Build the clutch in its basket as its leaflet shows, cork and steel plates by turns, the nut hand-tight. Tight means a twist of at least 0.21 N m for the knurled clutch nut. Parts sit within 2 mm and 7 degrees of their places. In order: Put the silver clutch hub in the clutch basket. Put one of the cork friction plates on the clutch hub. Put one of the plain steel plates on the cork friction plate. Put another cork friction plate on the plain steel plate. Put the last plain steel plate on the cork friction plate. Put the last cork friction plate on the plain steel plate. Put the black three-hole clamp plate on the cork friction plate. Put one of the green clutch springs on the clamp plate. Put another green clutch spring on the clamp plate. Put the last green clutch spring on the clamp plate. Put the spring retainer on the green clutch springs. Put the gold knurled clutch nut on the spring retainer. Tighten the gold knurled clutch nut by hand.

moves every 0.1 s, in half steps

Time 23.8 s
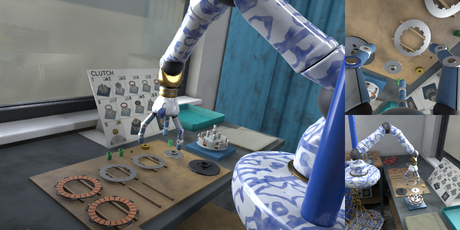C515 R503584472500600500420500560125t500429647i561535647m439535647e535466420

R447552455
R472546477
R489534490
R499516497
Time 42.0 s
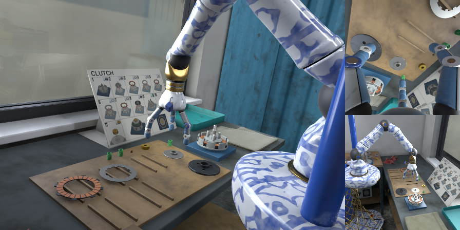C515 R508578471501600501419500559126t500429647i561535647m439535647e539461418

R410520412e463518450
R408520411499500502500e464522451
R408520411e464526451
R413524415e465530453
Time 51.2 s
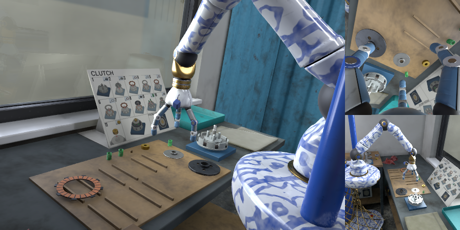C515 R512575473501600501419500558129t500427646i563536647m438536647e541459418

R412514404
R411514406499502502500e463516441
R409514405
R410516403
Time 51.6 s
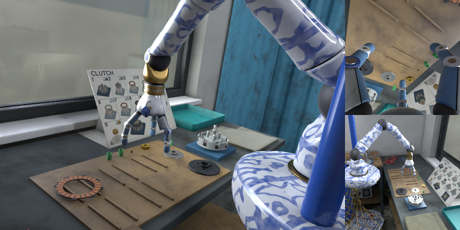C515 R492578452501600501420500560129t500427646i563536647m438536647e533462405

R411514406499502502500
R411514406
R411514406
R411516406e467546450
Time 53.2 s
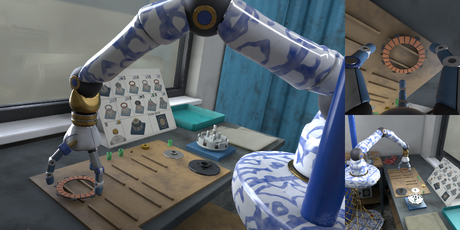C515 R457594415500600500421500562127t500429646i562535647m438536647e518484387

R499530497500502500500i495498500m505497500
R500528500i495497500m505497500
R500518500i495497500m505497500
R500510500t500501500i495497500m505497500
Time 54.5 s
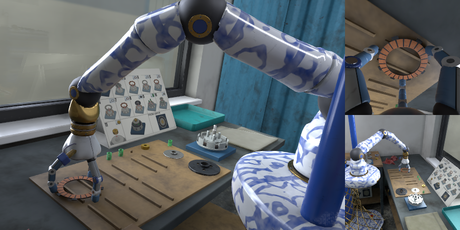C515 R457600415500600500422500562109t500435647i553531647m447531647e517488387

R502484501
R503466504
R515450514
R529442531
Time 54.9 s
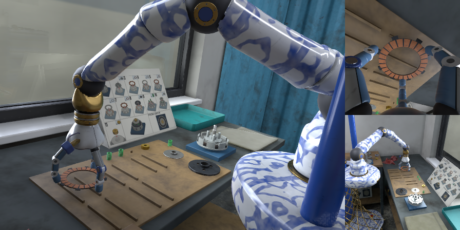C515 R459592417500600500422500562109t500435647i553530647m447530647e519483388

R551452555
R569470576e525452531
R581478588e528456539
R587480593e529458548
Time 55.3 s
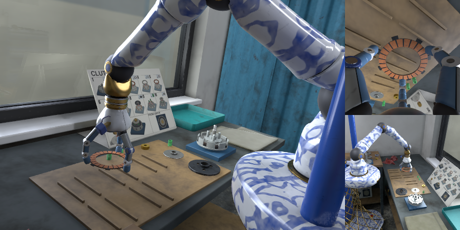C515 R475585433499600500422499562109t500435647i553530647m447530647e525471394

R591480595e530462551
R590480593
R588480592501498498500
R589480594
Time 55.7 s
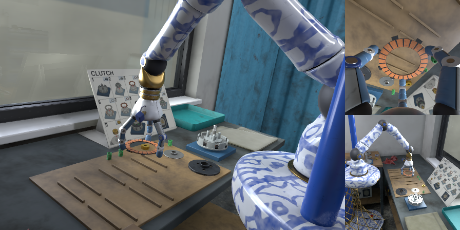C515 R495581454499600500421500561109t500435647i553530647m447530647e532463406

R589482594
R590482593
R589480594501498498500e531490549
R590480593e531496549
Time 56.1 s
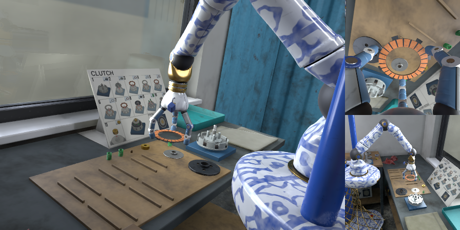C515 R514576474500600500420500560109t500435647i553530647m447530647e540459418

R590480593e534498553
R590480593m512492500e535500556
R589480594e535506556
R590482593501498498500e534512557
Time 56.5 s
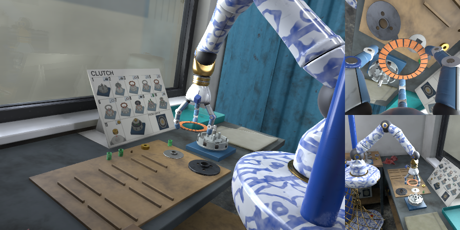C515 R534572495500600500420500560109t500435647i553530647m446530647e548459431

R590486593e534516557
R586490591
R576494579
R562502563
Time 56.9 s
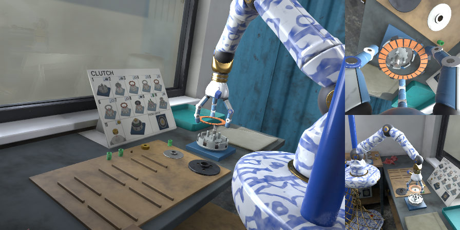C515 R550571512500600499420500560109t500435647i553530647m446530647e556464443

R538516540
R517526520
R505518507
hold
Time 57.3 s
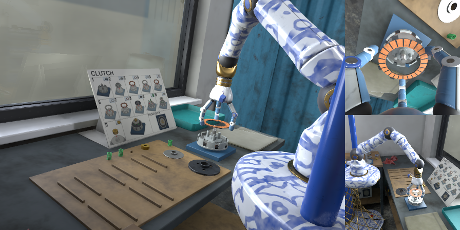C515 R555575518500600500420500560109t500435647i553530647m446530647e559468449

hold
Ri489492501m513494501
R500502500
R499510497
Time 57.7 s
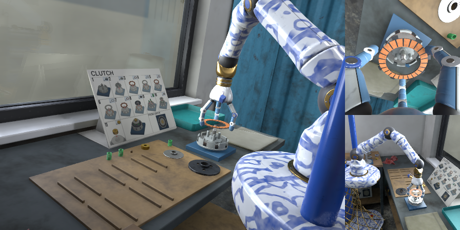C515 R555575517500600500420500560109t500435647i554530647m447530647e558468449

R499518497500498500500i487493500m512493500
R499528497
R499536497
R498538499
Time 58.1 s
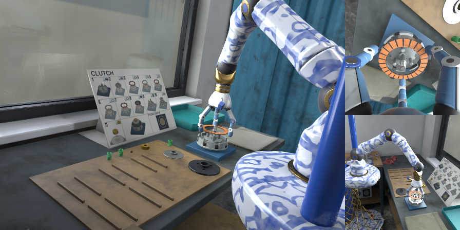C515 R555582517500600500419500559109t500435647i553530647m447530647e558470451

R500534500
R502526501
R500516500
R500508500
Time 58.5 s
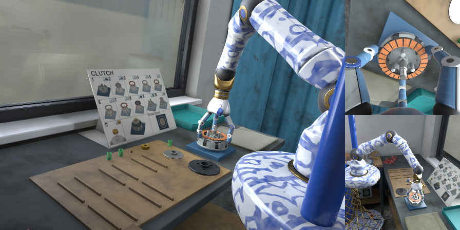C515 R555587517500600500419500559109t500435647i553530647m447530647e557474453

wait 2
Rt500508501i488494500m511492500
Rt500504502i492496502m507495502
Rt500499502i502502502m498501502
Rt500489501i512508501m488508501
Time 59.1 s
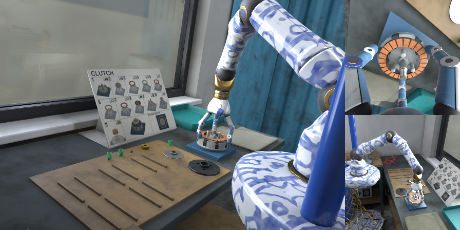C515 R555587517500600500419500559113t500433648i555531648m445531648e558474453

Rt500485499i516510499m484511499
Rt500489499i514508498
Rt500495499
Rt500497499
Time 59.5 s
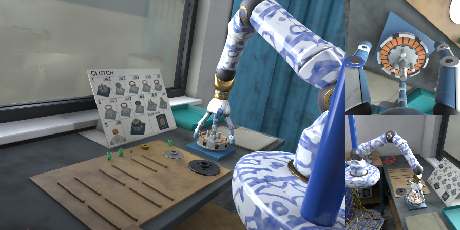C515 R555587517500600500419500559142t500420647i570540647m430540647e558474453

Rt500497499
R500498500t500505500i498499500m502499500
R500490500t500513500i493496500m507496500
R500480500i490494500m510494500
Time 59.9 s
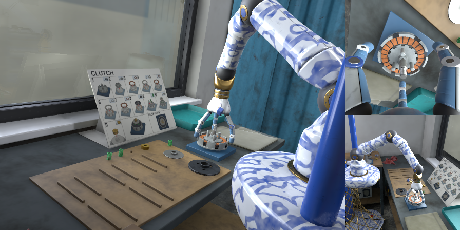C515 R555586517500600500419500559133t500427647i566538647m435538647e558473452

R501470498t500509499i490495499m509495499e496486487
R499460497t500506500i491495500m509495500
R498454490t500505500i490495500m509495500
R497452483t500505500i490494500m510494500
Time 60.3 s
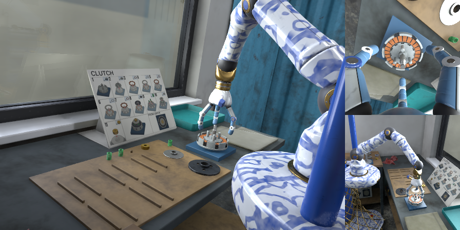C515 R555577515500600500419500559109t500436647i553531647m446531647e557469449

R496458473500502500500t500506500i490494500m509495500
R492468462t500507500i490494500m509495500
R487480451500504500500t500508500i490494500m510494500
R485492441498506499500t500508500i490494496m510494498
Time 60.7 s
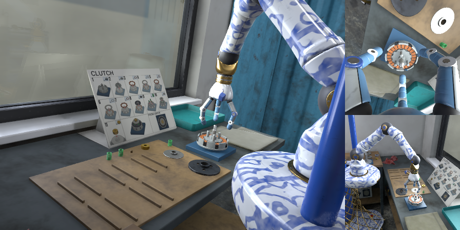C515 R552571506500600501421499561085t500445647i541524647m458524647e558461441

R485500432498506499500t500508500i490494492m510494494
R485506427498506499500t500508500i489494488m510494489
R483510427498508499500t500509498i493496492m510494488
R483516428499508502500t500511493i496498494m504498494
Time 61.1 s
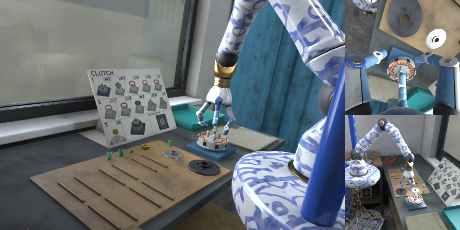C515 R549572492500600501424500565060t500454646i529517636m470517637e556454432

R484522429499506502500t500512489i498499497m503498496e488486467
R485528432498506499500t500511490i500500499m500500499e485494472
R486536439498506499500t500508498i495497497m506496496e486500484
R488544449t500497503i499499499m501500499
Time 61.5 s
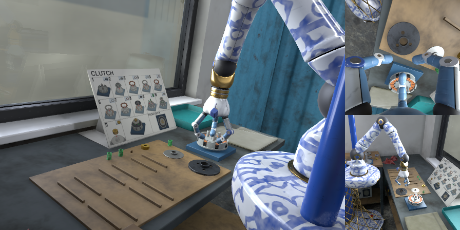C515 R546579476500600500427500568044t500469637i526515632m475514632e554452426

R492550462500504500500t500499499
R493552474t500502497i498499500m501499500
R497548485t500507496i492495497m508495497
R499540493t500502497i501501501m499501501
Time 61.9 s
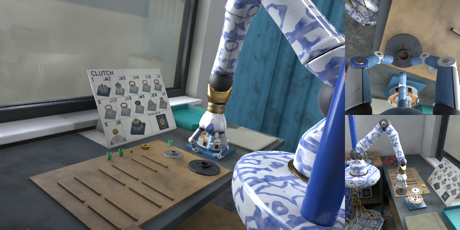C515 R545590471500600500428500570037t500471634i522512631m478512631e550457429

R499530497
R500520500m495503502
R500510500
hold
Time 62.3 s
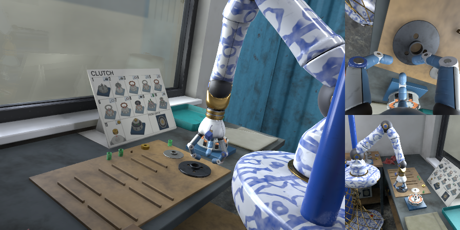C515 R545594471500600500428500569045t500469633i526515633m474515633e550459432

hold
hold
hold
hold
